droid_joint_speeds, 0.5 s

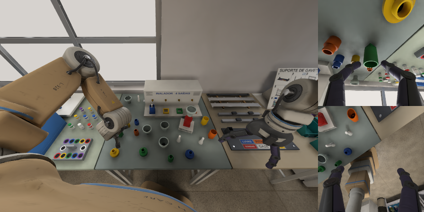R joints 136 17 -137 115 -44 33 -73, 337 -197 236, -10 3 -100, -27 -96 0, 126, tips 0 -74 146, 0 74 147. L joints 96 23 -144 131 -77 -44 159, 319 374 66, 38 38 -85, -71 71 0, 48, tips 0 33 146, 0 -32 147. Torso joints 562. Base. Head 21 45. Camera 94 29 613, 65 25 -72, 36 -93 0

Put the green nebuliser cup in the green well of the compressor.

[0.00, 0.00, 0.00, 0.00, 0.00, 0.00, 0.00, 0.00, 0.000, 0.000, 0.000, 0.000, 0.000, 0.000, -0.04, 0.00, 0.00, -0.04, 0.01, -0.02, -0.02, 0.67, 0.000, -0.004, 0.002, 0.000, 0.004, 0.002, 0.000, 0.000, 0.000, 0.000, 0.00, 0.00]
